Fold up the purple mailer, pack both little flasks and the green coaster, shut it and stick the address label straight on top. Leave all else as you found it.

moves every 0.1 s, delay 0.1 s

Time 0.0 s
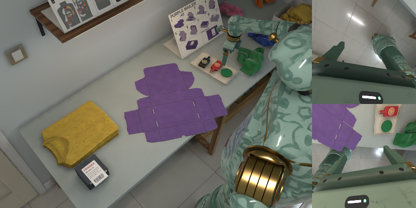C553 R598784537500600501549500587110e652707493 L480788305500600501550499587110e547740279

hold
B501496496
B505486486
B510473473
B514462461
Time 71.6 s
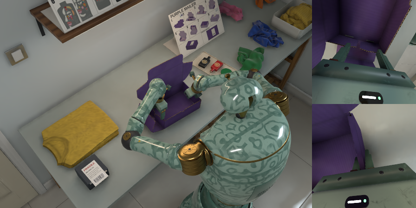C553 R552854527479592532583500556009e635808522 L506839484501600500557499418078e476802420

L498467500501499501500
L498461499504492498500e490475498
L496468496506483495500e489486488
L494479494508477492500
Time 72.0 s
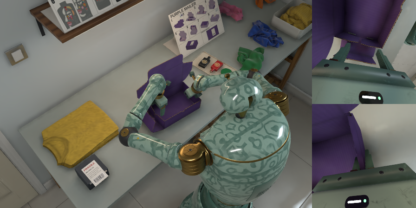C553 R552854527478592532583500556009e635808522 L506828483501600502561501421078e473794420

L492487494509474491500
L492493494509474490500
L491495493509473489500
L491497492508474487500
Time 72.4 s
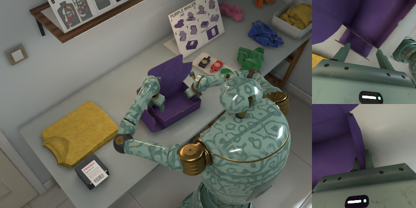C553 R552854527478592532583500556008e635808522 L503821481510598517586500449078e468793410

L491498492507475485500e495514466
L490499492507476484500
L490501492507477483500
L490502491507477482500
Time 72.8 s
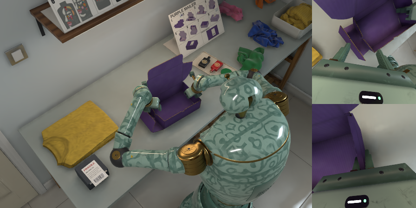C553 R552854527478592532583500556008e635808522 L499820477521592534597483485078e465798395

L489503491507477481500
L489504492507478481500
L488506491506479481500
L486510491506479479500
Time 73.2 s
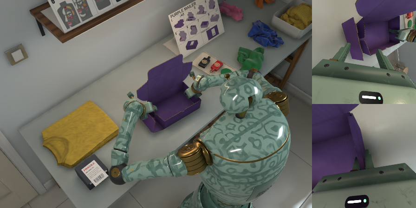C553 R552854527478592532583500556008e635808522 L494822473530580552589456515078e466802377

L485516491507480478500
L483524491508483477500e514507461
L482528491508485477500
L488519494505491486500
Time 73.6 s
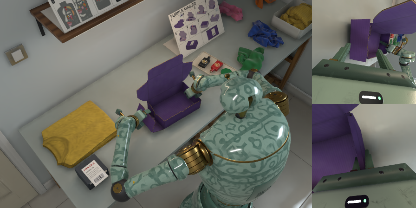C553 R552854527478592532583500556008e635808522 L487828470536563569562429532078e470803360

L496507498
L500501500500499500500
hold
hold
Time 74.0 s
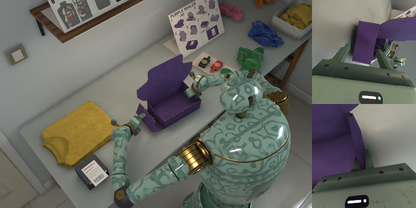C553 R552854527478592532583500556008e635808522 L484833468537555575550420534078e473805355

L502511506501500497472
L504521511503499495500
L506522516503499496500
R499502501 L509518519
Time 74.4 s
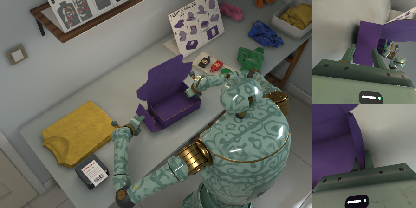C553 R552854527478592532583500556008e635808522 L485836470539553576547418533050e474809357

L511515521
L511514520
L508510515
L506506511
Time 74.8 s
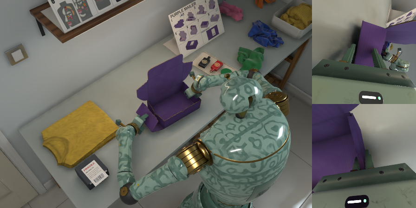C553 R552854527479592532583500556008e635808522 L489845479539550577545417531050e477818365

L506498508497500503500
L508491506495500507500
L512482509496499507500
L517478512497499505500
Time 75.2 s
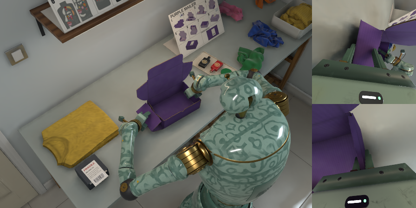C553 R552854527478592532583500556008e635808522 L492845483537555575550420534050e476818369

L518482512497500504500
L516488511496500505500
L516493511495500506500
L515497510495500507500
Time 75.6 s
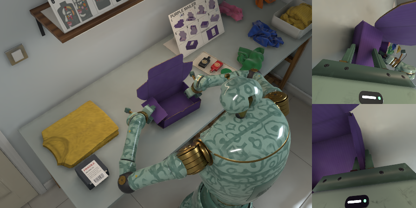C553 R552854527478592532583500556008e635808522 L499837488532562572555426539050e474817377

L514500509494501509500
L511502508492501512500
L508504506490500514500
L506506504489499514500
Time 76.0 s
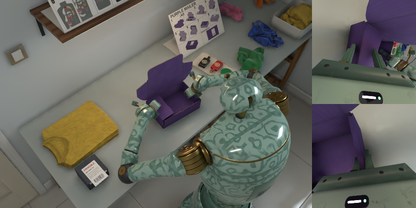C553 R552854527478592532583500556008e635808522 L504837491522573565565439545050e473816389

L504507503489500515500
L504508502490500515500
L503510502490500514500
L503512502489500514500
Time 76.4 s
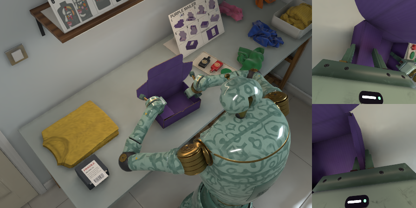C553 R552854527478592532583500556009e635808522 L506840492503585553576464554050e473813401

L501516501489500514500
L499519499490501513500
L496517497491501511500
L494513495493500508500
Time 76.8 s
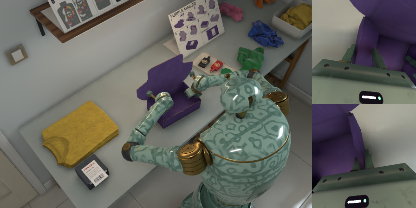C553 R552854527478592532583500556009e635808522 L506844493486590541581487557050e476811412

L495507496
L498502498499500501500
hold
L500500500
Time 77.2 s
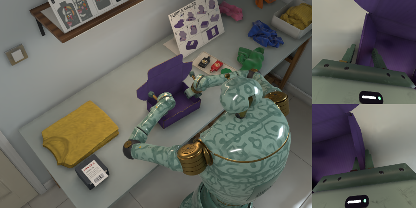C553 R552854527478592532582500557008e635808522 L504849491477591533582500557050e477811414

L499501500500500500472
L497504497
L494507495
L495510496
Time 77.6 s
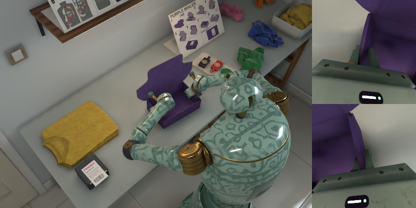C553 R552854527478592532582500557009e635808522 L504850491477591534582499557024e477812413

L496513498
L498513498
L498512499
L498511499499500501500
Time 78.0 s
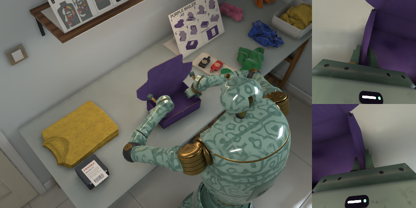C553 R552854527478592532582500557009e635808522 L503853490478591534582499557023e477813411

L498510499
L498511499
L498511499
L498511499
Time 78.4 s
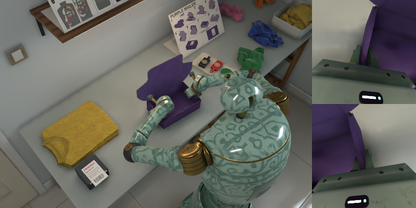C553 R552854527478592532582500557008e635808522 L503854490477592533582499557022e477814411

hold
hold
hold
L498507500501500501478
L498504500
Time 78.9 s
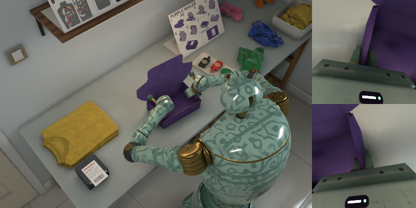C553 R552854527478592532582500557008e635808522 L503855490478592532582500557022e477814411

L499502501
L501501502
L501500502
hold
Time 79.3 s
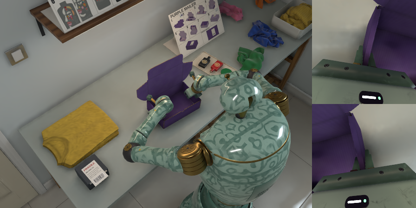C553 R552854527478592532583500556009e635808522 L502855490478592532582500557008e477814411

hold
hold
hold
R499504501501500501508 L500503500502499501508
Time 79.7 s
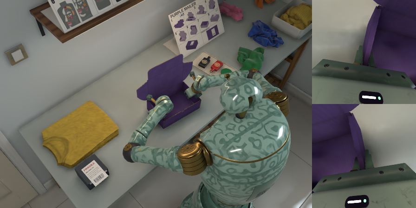C553 R552854527478592533583500556009e635808522 L502854490478592532582500557008e477814411

R499507501502500501500 L499506500501499502500
R501510502504500498500 L498509499499499505500
R503512504506500495500 L496511498497499508500
R505513505508500493508 L494512496496499510508
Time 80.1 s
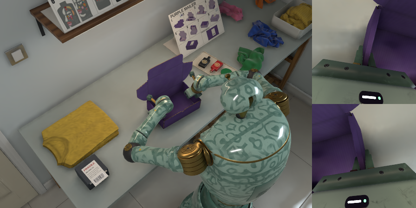C553 R552854527479592533582499557009e635808522 L502855490477592532582501557009e477813411

R506514506509501491508 L493512495494499512508
R507514507510501490508 L492513494493498513508
R509513508510502489508 L491513494493498513508
R510513509511502488508 L490512493492498514508
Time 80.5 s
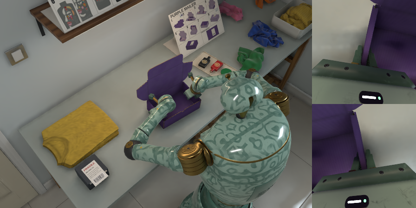C553 R553854528484592537581491558014e632807522 L502855489471591528583509555014e478813414

R511512510511502487508 L488512492492498514508
R512512510511502487508 L488511491492498513508
R513512511510502487508 L487511491491498513508
R512512510508502489508 L487511491492498511508
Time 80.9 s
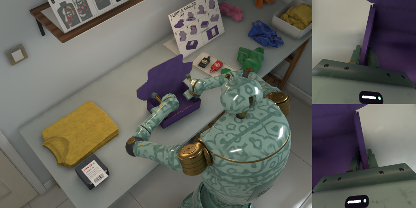C553 R554854528494589545580478556024e627806522 L501854489460589522581523555024e480812418

R512513510506502491508 L488512492494498508508
R511513510505501493508 L488512492494498506508
R511513510504501494508 L488513492495499505508
R511513509503501494508 L489513492495499504508
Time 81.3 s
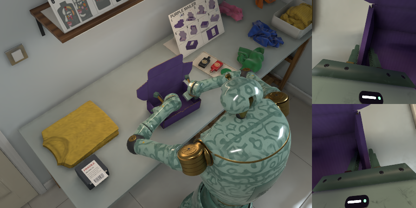C553 R554853528498587549579471555029e625806522 L500854488454587520579529555029e481812421

R511513509503501494508
R499501501500500500508 L499501501500500500508
R499501501499500500508
R500501501500500500497 L498500500500500501508
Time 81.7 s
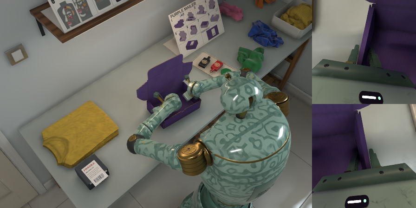C553 R554854528498587549579472555029e625806522 L500854488455587520579529555029e481812421

R501501500501500499500 L499501499
hold
hold
R505502503501501499497 L497500497499500500507
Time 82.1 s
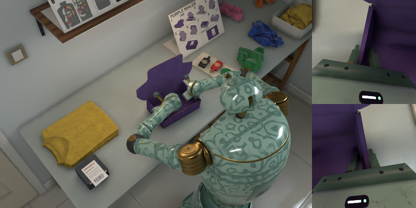C553 R554853529497588548579472555028e625806522 L500854489455587520579528555028e481811421

R508503505 L495498496499499499500
R508503506 L494498496498499500507
hold
R506505506 L493504496
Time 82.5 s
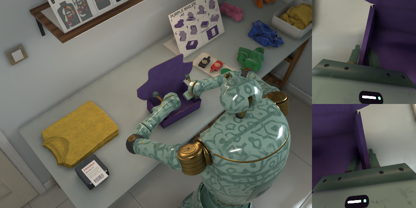C553 R554853528496588547579474555028e626806522 L501853488457588520579526555028e480811420

R506506506 L493507496
R507507507503501496500 L492507496498499504500
R508509507 L492508496497499505500
R508510508504501495500 L491510496497499505500
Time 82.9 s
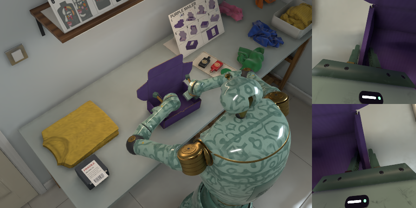C553 R554853528497588547579473555028e626806522 L501854488457588520580526555028e481811420

R508511508 L491512496496499505500
R508512508503501495500 L490513496
hold
hold
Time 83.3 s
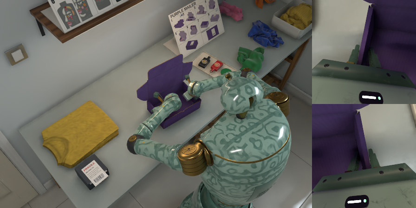C553 R554853528498587549579472554028e625806522 L501854488456587520579528554028e481811421

hold
L490512495495499506505
L489511495494499508500
L489511495492499510500
